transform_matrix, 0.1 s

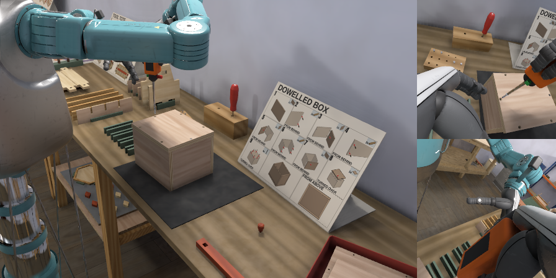R 377 -275 342, -6 8 -100, 13 99 7, 34, tips 1 22 122, 21 69 124, 5 72 127. L 372 -163 287, -62 -58 -52, -78 37 51, 96, tips 16 13 123, 21 -104 125, 4 -106 126. Base. Camera -672 -934 739, 80 35 -48, 41 -91 1
right matrix: -0.990 0.131 -0.056 0.377 0.126 0.989 0.079 -0.275 0.066 0.071 -0.995 0.342; gripper: 0.034; thumb: 0.001 0.022 0.122; index: 0.021 0.069 0.124; middle: 0.005 0.072 0.127
left matrix: 0.107 -0.776 -0.621 0.372 -0.726 0.366 -0.582 -0.163 0.680 0.513 -0.524 0.287; gripper: 0.096; thumb: 0.016 0.013 0.123; index: 0.021 -0.104 0.125; middle: 0.004 -0.106 0.126
base: 0.000 0.000 0.000

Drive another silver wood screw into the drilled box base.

right matrix: -0.990 0.131 -0.055 0.377 0.127 0.989 0.079 -0.275 0.065 0.071 -0.995 0.343; gripper: 0.019; thumb: 0.010 0.056 0.112; index: 0.020 0.052 0.119; middle: 0.005 0.052 0.120
left matrix: 0.107 -0.776 -0.621 0.372 -0.726 0.366 -0.583 -0.163 0.680 0.513 -0.524 0.287; thumb: 0.015 0.013 0.123; index: 0.021 -0.106 0.125; middle: 0.004 -0.107 0.126
